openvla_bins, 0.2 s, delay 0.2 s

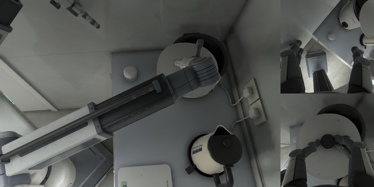R 183 -114 813, 6 -23 97, 100 9 -4, 35, tips 0 -25 144, 12 27 146, -12 27 146. L -202 -282 817, 47 33 82, 62 54 -57, 126, tips 0 75 145, 12 -74 147, -12 -74 147. Camera 986, -1 -39 -92

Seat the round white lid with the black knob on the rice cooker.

133 122 133 129 129 129 41 128 128 128 128 128 128 128 128 128 128 128 128 128 128 128 255 128 128 128 128 128 128 128 128 128
